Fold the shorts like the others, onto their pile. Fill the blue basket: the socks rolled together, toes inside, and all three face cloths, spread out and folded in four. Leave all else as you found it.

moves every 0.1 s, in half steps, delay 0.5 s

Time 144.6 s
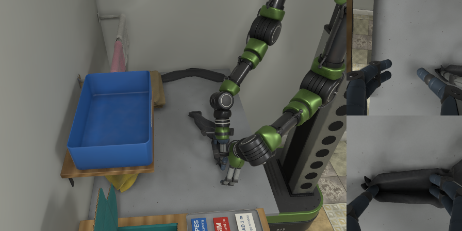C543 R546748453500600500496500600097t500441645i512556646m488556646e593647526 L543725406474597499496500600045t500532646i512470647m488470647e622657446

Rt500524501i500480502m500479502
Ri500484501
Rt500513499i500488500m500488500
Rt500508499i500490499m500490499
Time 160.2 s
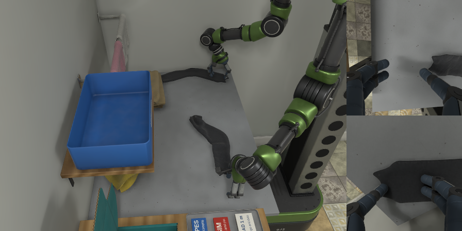C543 R560748591500600500410500544059t500461645i512537646m488537646e613657562 L548731400485598513496486599054t500536646i512465647m488465646e613656436

hold
Rt500502500i500499500m500499500
Rt500506500i500496500m500496500
Rt500508499i500494499m500494499
Rm500495500
Ri500495500m500495500
Rt500502500
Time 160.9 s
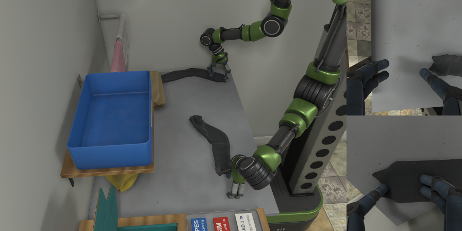C543 R560748592499600500410499544058t500461645i512536646m488536646e613657562 L548731400485598513496486599054t500536646i512465647m488465646e613656436

hold
hold
Rt500502500i500497500m500497500
Rt500505500i500495500m500495500
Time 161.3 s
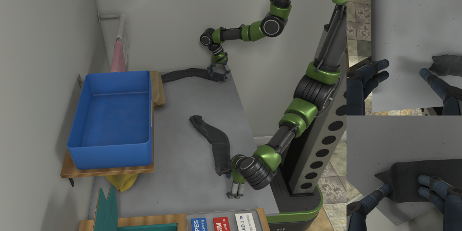C543 R559748592499600500410499544046t500468644i512531646m488532646e613657562 L548731400485598513496486599054t500536646i512465647m488465646e613656436

Rt500508498i500492499m500493499
Rt500513497i500489498m500489498
Rt500512497i500489498m500489498
hold
Rt500502500i500496500m500496500
Rt500499501i500499501
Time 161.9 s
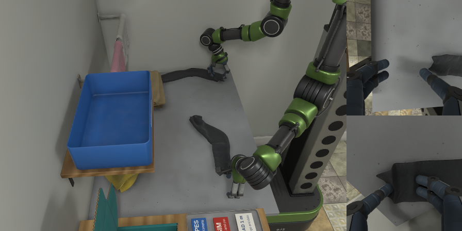C543 R559748592499600500410499544036t500473644i512527646m488527646e613657562 L548731400485598513496486599054t500536646i512465647m488465646e613656436

Rt500495503i500503502m500502502
R502502500t500494503i500504502m500504502
Rt500494503i500505502m500504502
Rt500499501i500502501m500502501
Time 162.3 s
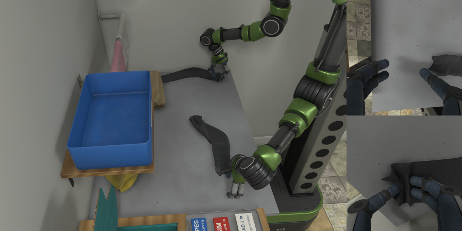C543 R560749592500600500410500544016t500484642i512517644m488517644e613657562 L548731400485598513496486599054t500536646i512465647m488465646e613656436

Rt500503499i500498500m500498500
Rt500508498i500495499m500495499
Rt500507498
Rt500510497i500492498m500492498
Rt500508497i500493498m500493498
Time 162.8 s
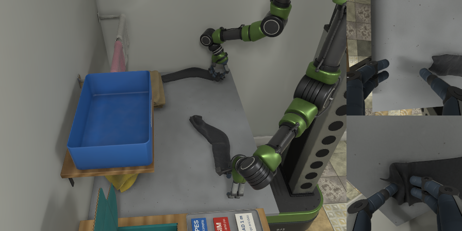C543 R560748592500600500410500544022t500480645i512519645m488519645e613657562 L548731400485598513496486599054t500536646i512465647m488465646e613656436

Rt500509497i500492498m500492498
hold
Rt500506498i500493499m500493499
Ri500494499
Rt500510496i500491497m500490497
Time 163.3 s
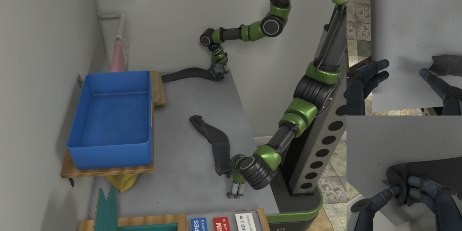C543 R559749592500600500410500544007t500489642i512513644m488513644e613657562 L548731400485598513496486599054t500536646i512465647m488465646e613656436

Ri500491497
Rt500513493i500488495m500488495
Rt500514493m500487495
Ri500488495
hold
Rt500514493i500487495
Rm500487494
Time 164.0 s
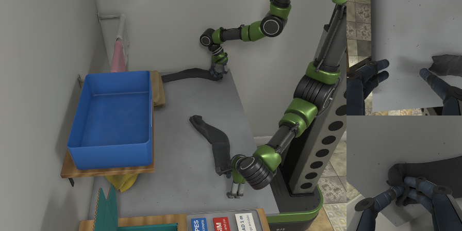C543 R559749592500600500410500544000t500493641i512507644m488508644e613657562 L548731400485598513496486599054t500536646i512465647m488465646e613656436

hold
Rt500515492i500487494
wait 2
R502498500502500502500
R500494498502500506500
R494486496505500510500
R490476495507500512500
R486466495507500514500
R482460493507500516500
R480458493507500518500
R475458491507500518500
R471458492509500518500
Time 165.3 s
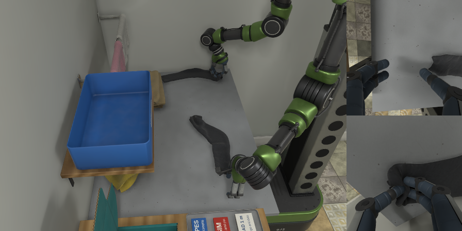C543 R559748591497600502410496544000t500494641i512507644m488508644e615657560 L548731400485598513496486599054t500536646i512465647m488465646e613656436

R467458490509502520500
R461456490511502519500
R455454487511504521500
R445452487511502521500
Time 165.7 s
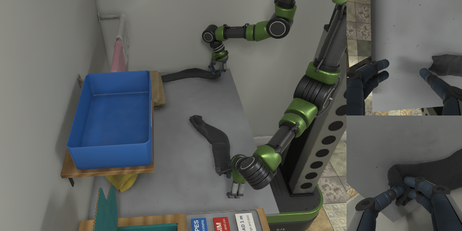C543 R555741590488599506411487544000t500494641i512508644m488508644e620657558 L548731400485598513496486599054t500536646i512465647m488465646e613656436

R441450483511502521500
R437450484511502521500
R435448482511504523500m500486494
R435448480511504523500
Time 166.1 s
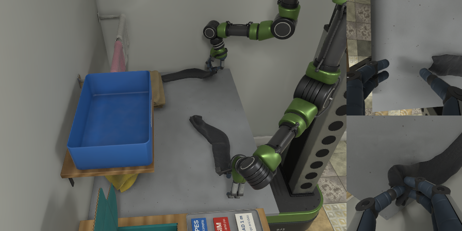C543 R550735589478597512413475543000t500494641i512508644m488508644e624657556 L548731400485598513496486599054t500536646i512465647m488465646e613656436

R435448480511504523500
R439448479511502523500
R445448477511502523500
R453450477511502525500
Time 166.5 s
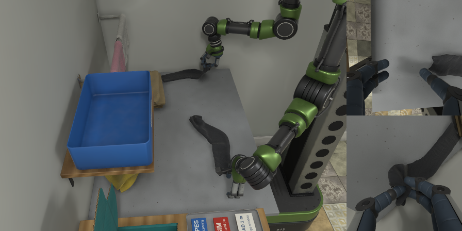C543 R540727586468593518418463543000t500494641i512508645m488508644e624657557 L548731400485598513496486599054t500536646i512465647m488465646e613656436

R460452474511504523500
R468452474511510523500
R472452470513516521500
R476452465515520519500
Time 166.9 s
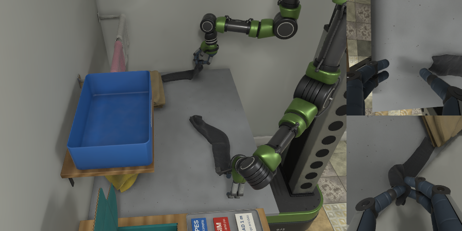C543 R529718583456586525424450541000t500494641i512508645m488508645e624657557 L548731400485598513496486599054t500536646i512465647m488465646e613656436

R478450459515522519500t500514493
R479450455515524519500
R479450451515524519500
R483452447515524519500
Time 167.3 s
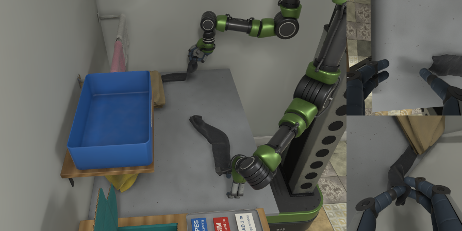C543 R522710579447578532433438540000t500494641i512508645m488508645e625657557 L548731400485598513496486599054t500536646i512465647m488465646e613656436

R485454445515524519500
R487458441515524519500t500514493
R489462441515524517500
R492470438513522517500i500486493
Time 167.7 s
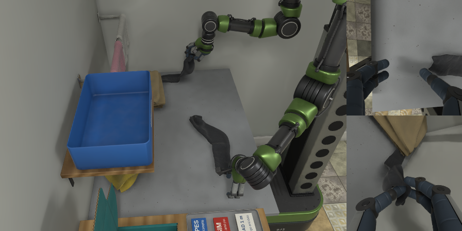C543 R518702573444569546445428542000t500495641i512508645m488508645e625657558 L548731400485598513496486599054t500536646i512465647m488465646e613656436

R498478438513520515500
R502484436507518510500
R506490434502516504500m500485493
R510492425496516498500
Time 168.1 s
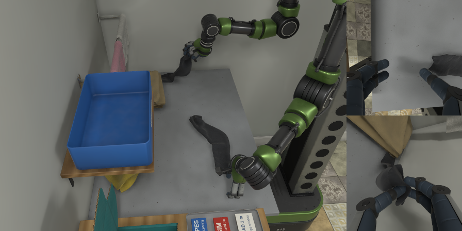C543 R515695564445559559459419542000t500495641i512508645m488509645e621657558 L548731400485598513496486599054t500536646i512465647m488465646e613656436

R513492419494514496500
R517492409494514496500
R521492405494514496500
R524494398494514496500
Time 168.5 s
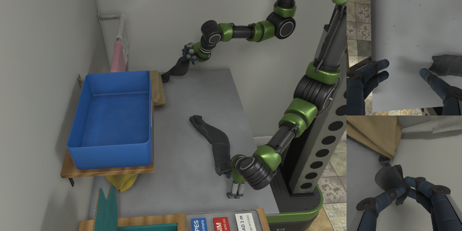C543 R514691554448551569469414540000t500495641i512508645m488509645e616657556 L548731400485598513496486599054t500536646i512465647m488465646e613656436

R526494396494514496500
R528494396494514496500
R528494398494512498500
R528494402494512498500
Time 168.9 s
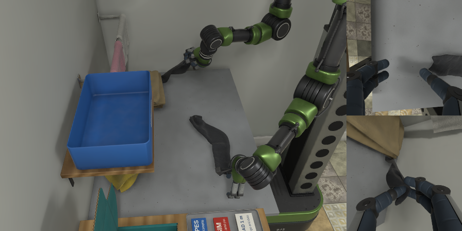C543 R516690541455553571472415545000t500495641i512508645m488509645e610656552 L548731400485598513496486599054t500536646i512465647m488465646e613656436

R527494406494512498500
R527496414494512496500
R526496422494510496500
R522496433494510496500
